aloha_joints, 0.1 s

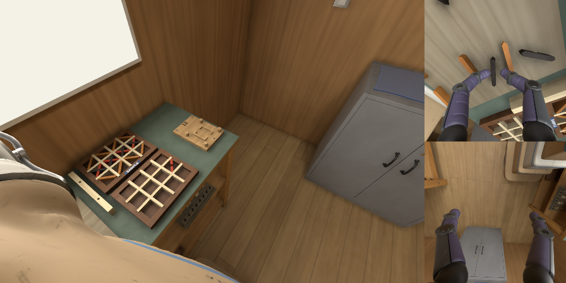R joints -16 133 18 136 -56 26 67, 264 -374 343, 0 0 -100, 0 100 0, 126, tips 0 -74 146, 0 74 147. L joints -10 97 -93 116 13 -19 -37, -18 510 51, 0 -1 -100, 54 84 0, 17, tips 0 17 146, 0 -17 147. Torso joints 626. Base. Head 31 49. Camera 80 42 692, 56 34 -75, 52 -85 0
[-0.170, 1.689, -1.617, 2.029, 0.234, -0.326, -0.650, 0.14, 0.000, 0.017, 0.146, 0.000, -0.017, 0.147, -0.272, 2.324, 0.317, 2.371, -0.982, 0.446, 1.168, 1.00, 0.000, -0.074, 0.146, 0.000, 0.074, 0.147, 0.626, 0.000, 0.000, 0.000, 0.549, 0.851]

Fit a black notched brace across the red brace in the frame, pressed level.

[-0.171, 1.675, -1.619, 2.023, 0.239, -0.334, -0.652, 0.14, 0.000, 0.017, 0.146, 0.000, -0.016, 0.146, -0.271, 2.324, 0.317, 2.372, -0.983, 0.445, 1.168, 1.00, 0.000, -0.074, 0.146, 0.000, 0.074, 0.147, 0.626, 0.000, 0.000, -0.001, 0.548, 0.851]
